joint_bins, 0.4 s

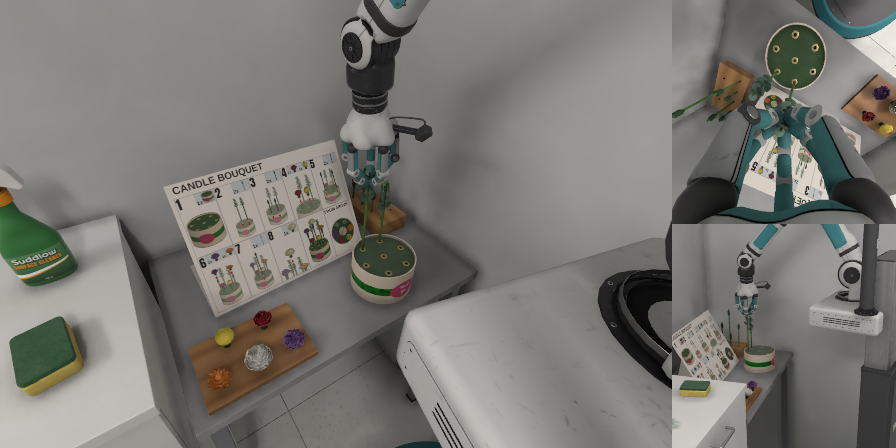R joints -12 23 116 -13 38 -58, 545 68 289, 9 -13 -99, 18 98 -11, 12, tips 0 -15 146, 13 -4 146, 8 10 145, -8 12 146, -15 -6 147. Torso joints 797. Camera 20 334 628, 73 -27 -62, -33 -94 2

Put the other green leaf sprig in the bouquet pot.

128 132 128 127 124 130 0 128 128 128 128 128 128 129 128 129 128 128 128 128 128 128 128
